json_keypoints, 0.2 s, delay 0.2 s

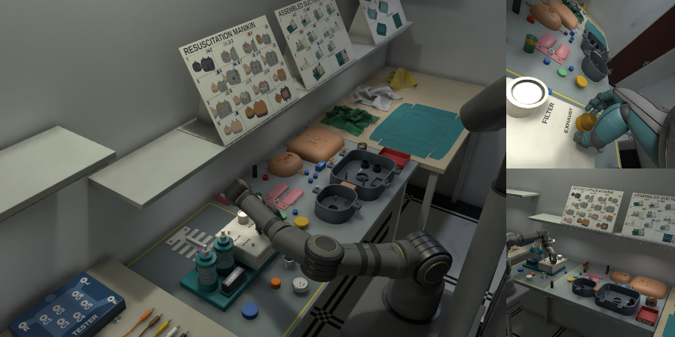R 517 2 100, 0 -1 -100, -40 -92 0, 39, tips 13 13 104, 20 65 105, 5 65 105. Base. Camera -68 885 1018, 49 -68 -55, -81 -58 0
{"arm": {"points": [516.5, 2.5, 219.7, 528.7, 28.9, 99.6, 505.0, -25.1, 99.8], "thumb": [12.5, 13.4, 104.1], "index": [20.2, 65.4, 105.3], "middle": [5.0, 64.6, 105.2]}, "base": [0.0, 0.0, 0.000]}

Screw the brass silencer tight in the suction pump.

{"arm": {"points": [517.5, 3.4, 219.7, 503.5, 29.5, 99.7, 530.6, -23.4, 99.8], "thumb": [12.8, 13.5, 104.1], "index": [21.0, 65.3, 105.3], "middle": [5.0, 64.7, 105.2]}, "base": [-0.1, 0.0, 0.000]}
